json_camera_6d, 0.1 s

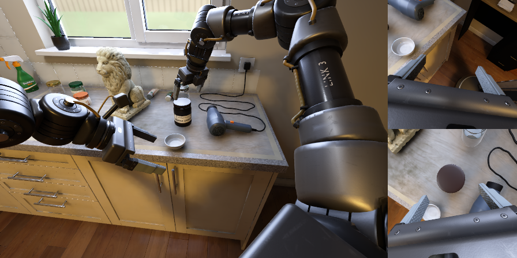R -26 -153 718, -25 56 79, 78 -37 50, 110. L -100 60 440, 71 37 60, 34 57 -75, 110. Camera 477, 0 -80 -59
{"right": {"position": [-0.026, -0.153, 0.718], "rotation": [-0.572, -0.745, 0.343, 0.782, -0.370, 0.501], "gripper": 0.110}, "left": {"position": [-0.100, 0.060, 0.440], "rotation": [0.619, -0.735, -0.276, 0.339, 0.567, -0.751], "gripper": 0.110}}

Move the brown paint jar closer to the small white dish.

{"right": {"position": [-0.035, -0.157, 0.725], "rotation": [-0.566, -0.759, 0.323, 0.782, -0.370, 0.501], "gripper": 0.110}, "left": {"position": [-0.078, 0.063, 0.465], "rotation": [0.449, -0.844, -0.292, 0.522, 0.514, -0.681], "gripper": 0.110}}
